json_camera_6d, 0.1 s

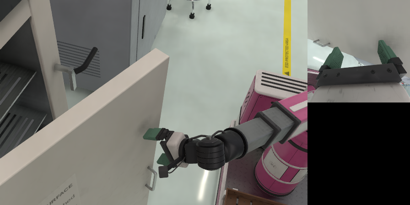R 8 132 1009, -78 -2 63, -39 -77 -50, 94. Camera 1887, 8 -65 -76
{"arm": {"position": [0.008, 0.132, 1.009], "rotation": [-0.498, 0.632, -0.593, -0.388, -0.774, -0.500], "gripper": 0.094}}

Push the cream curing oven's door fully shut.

{"arm": {"position": [0.003, 0.128, 1.012], "rotation": [-0.498, 0.629, -0.598, -0.381, -0.777, -0.501], "gripper": 0.094}}
